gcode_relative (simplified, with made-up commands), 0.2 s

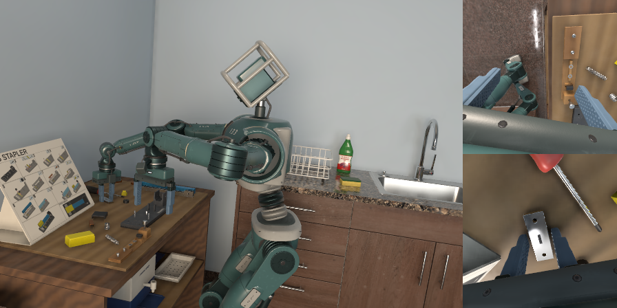R 625 -207 23, 0 0 -100, -69 -72 0, 34. L 353 297 179, 0 -1 -100, 86 -51 0, 110. Base. Camera 185 1453 577, -4 -98 -19, -100 3 9

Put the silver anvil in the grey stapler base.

T1 G91 G1 X0.0 Y0.0 Z0.0 A0.0 B0.0 C0.0 S0.4
